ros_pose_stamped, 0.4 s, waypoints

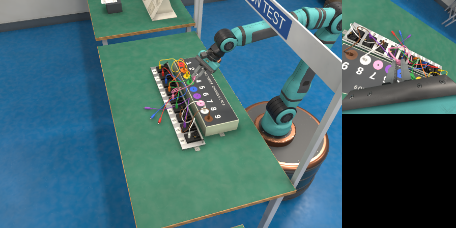R 615 43 1005, 58 3 -82, 59 -70 39, 11. Base. Camera 925 1175 1962, -11 -68 -72, -99 17 0
pose: {position: {x: 0.6153, y: 0.0428, z: 1.0052}, orientation: {x: 0.877, y: 0.372, z: 0.285, w: 0.103}}
gripper: {position: 0.0108}
base: {forward: 0.0000, left: 0.0000, turn_left: 0.000}

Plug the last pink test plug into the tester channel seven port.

pose: {position: {x: 0.5650, y: 0.0756, z: 0.9335}, orientation: {x: 0.928, y: 0.251, z: 0.270, w: -0.051}}
gripper: {position: 0.0000}
base: {forward: -0.0001, left: 0.0000, turn_left: 0.000}
